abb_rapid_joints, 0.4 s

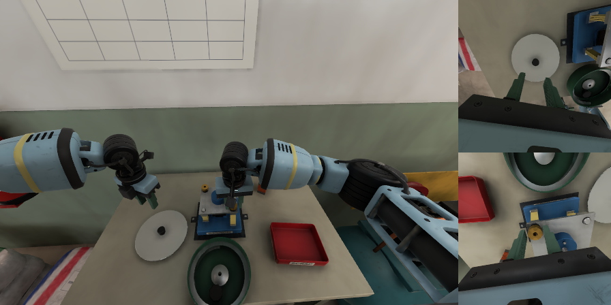R joints 88 18 -85 96 -102 93 74, 433 -33 160, 1 0 -100, -6 100 0, 34. L joints 112 50 -109 110 -87 78 -143, 431 248 192, 0 0 -100, -37 -93 0, 39. Torso joints 504. Base. Camera 118 -4 624, 80 -4 -60, -4 -100 0
T_ROB_R: MoveAbsJ [88.3,17.8,-84.5,95.9,-102.1,92.9,73.6], vmax, fine, tool0;
T_ROB_R: g_MoveTo 34.0;
T_ROB_L: MoveAbsJ [112.0,50.1,-109.0,110.4,-87.0,77.7,-143.2], vmax, fine, tool0;
T_ROB_L: g_MoveTo 38.7;
Set_torso [504.4];
Set_base [0.0,0.0,0.0];

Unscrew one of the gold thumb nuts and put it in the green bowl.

T_ROB_R: MoveAbsJ [86.7,17.5,-82.5,95.8,-103.3,94.7,102.7], vmax, fine, tool0;
Set_base [-0.1,0.1,0.0];
